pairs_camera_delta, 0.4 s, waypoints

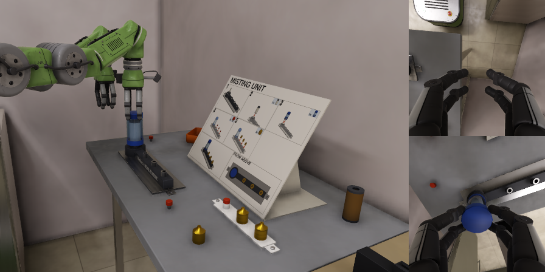R -235 -73 1112, -4 95 30, 16 30 -94, 40, tips 19 -28 146, 18 28 146, -18 26 146, -18 -27 146. L -394 -128 1328, -4 95 30, -53 -27 81, 32, tips 19 24 147, 18 -24 146, -18 -24 146, -18 24 146. Base. Camera 418, 4 -95 -30

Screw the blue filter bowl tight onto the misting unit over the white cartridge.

R: position x=+1 y=+2 z=+0 rotation rx=-0.3 ry=+5.7 rz=+1.9 grip=-14 thumb thumb_x=-1 thumb_y=+16 thumb_z=-5 index index_x=+2 index_y=-24 index_z=-8 middle middle_x=+2 middle_y=-20 middle_z=-6 ring ring_x=+2 ring_y=+22 ring_z=-7 | L: position x=+0 y=+0 z=+0 rotation rx=+0.0 ry=+0.0 rz=+0.0 grip=+1 index index_x=+0 index_y=+0 index_z=+0 middle middle_x=+0 middle_y=-1 middle_z=+0 ring ring_x=+0 ring_y=+1 ring_z=+0 | base forward=+0 left=+0 turn_left=+0.0
